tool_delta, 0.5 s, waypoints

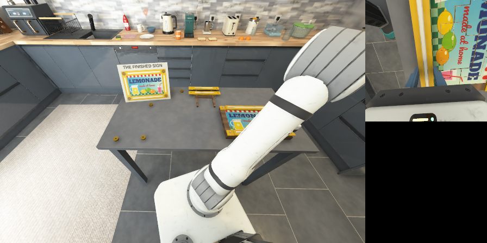R 501 539 379, 2 100 0, 2 0 100, 35. Base. Head -18 50. Camera 595, 0 77 64, 100 0 0

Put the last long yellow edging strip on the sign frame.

R500499513500502500465 B500500500
